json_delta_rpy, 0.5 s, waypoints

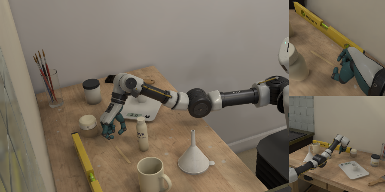R 756 -304 41, -7 25 -97, 96 26 0, 12, tips 17 28 106, 18 66 108, 6 44 74, -10 40 66, -22 39 59. Camera 1012 818 920, -28 -81 -52, -92 37 -8

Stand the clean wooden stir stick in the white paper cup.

{"arm": {"position": {"x": 6.4, "y": 10.4, "z": -12.0}, "rotation": {"roll": 0.7, "pitch": 0.0, "yaw": 0.0}, "thumb": {"thumb_x": 0.0, "thumb_y": 0.5, "thumb_z": 0.0}, "index": {"index_x": -0.2, "index_y": 0.5, "index_z": -0.1}, "middle": {"middle_x": -0.1, "middle_y": 0.6, "middle_z": -0.1}, "ring": {"ring_x": -0.1, "ring_y": 0.4, "ring_z": 0.5}, "little": {"little_x": 0.7, "little_y": 0.0, "little_z": 0.6}}}
